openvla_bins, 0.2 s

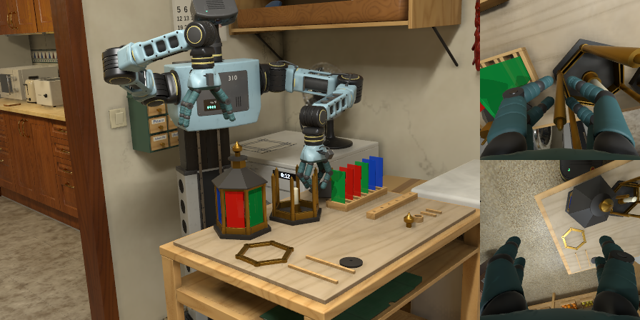R -89 -111 1496, 5 97 24, 91 -15 39, 112, tips 19 -66 131, 19 66 131, -19 66 131, -19 -66 131. L 239 79 1779, 6 97 24, -88 16 -44, 19, tips 19 17 131, 19 -18 131, -19 -17 131, -19 17 131. Base. Camera 616, -6 -97 -24

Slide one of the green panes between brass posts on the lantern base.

128 128 128 128 128 128 255 128 128 128 128 128 128 128 128 128 128 128 128 125 92 120 128 128 128 43 128 128 128 128 128 128 128 128 128 128 128 128 128 128 128
